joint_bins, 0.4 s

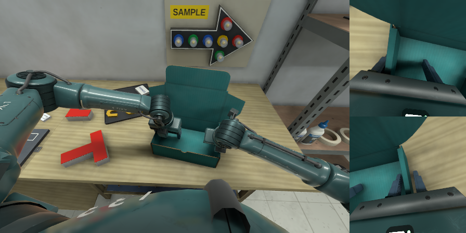R joints 53 25 -76 109 28 -89 75, 465 -54 29, 50 1 -87, 2 -100 0, 30. L joints 78 40 -101 108 -121 70 -104, 460 142 16, 27 -2 -96, 0 -100 2, 80. Torso joints 379. Base. Head 15 46. Camera 105 21 508, 67 18 -72, 26 -97 0

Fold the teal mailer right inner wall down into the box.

132 129 133 142 134 114 130 70 135 132 132 139 134 137 130 186 128 128 128 128 128 128
